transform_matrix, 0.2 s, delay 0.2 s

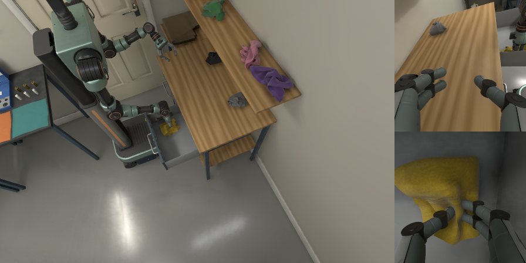R 328 -243 653, 0 3 -100, -4 100 3, 8, tips 0 -16 144, 12 9 147, -12 8 146. L 509 80 960, 35 -74 -57, -92 -17 -34, 44, tips 0 31 145, 12 -30 147, -12 -30 146. Base. Camera 320 -1109 2148, 11 43 -90, 93 -36 -6
right matrix: -0.999 -0.036 0.001 0.328 -0.036 0.999 0.032 -0.243 -0.002 0.032 -0.999 0.653; gripper: 0.008; thumb: 0.000 -0.016 0.144; index: 0.012 0.009 0.147; middle: -0.012 0.008 0.146
left matrix: -0.159 -0.925 0.346 0.509 -0.649 -0.167 -0.742 0.080 0.744 -0.343 -0.574 0.960; gripper: 0.044; thumb: 0.000 0.031 0.145; index: 0.012 -0.030 0.147; middle: -0.012 -0.030 0.146
base: 0.000 0.000 0.000

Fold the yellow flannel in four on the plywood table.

right matrix: -0.999 -0.036 0.000 0.328 -0.036 0.999 0.034 -0.244 -0.001 0.034 -0.999 0.651; gripper: 0.036; thumb: 0.000 -0.028 0.146; index: 0.012 0.027 0.146; middle: -0.012 0.027 0.147
left matrix: -0.157 -0.925 0.346 0.509 -0.649 -0.167 -0.742 0.080 0.744 -0.341 -0.574 0.960; middle: -0.012 -0.031 0.146
